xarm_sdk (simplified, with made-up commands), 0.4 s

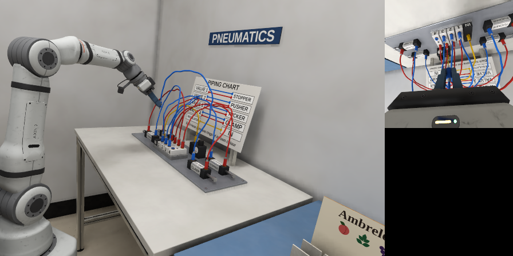R 597 -97 1072, 50 -47 -73, 68 73 0, 13. Base. Camera -343 -658 1240, 90 37 -24, 40 -91 11
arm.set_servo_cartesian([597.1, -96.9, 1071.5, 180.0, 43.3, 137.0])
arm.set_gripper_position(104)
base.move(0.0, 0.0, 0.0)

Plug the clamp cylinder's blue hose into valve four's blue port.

arm.set_servo_cartesian([596.8, -154.8, 973.8, 180.0, 43.3, 136.6])
arm.set_gripper_position(3)
base.move(-0.2, 0.0, 0.0)
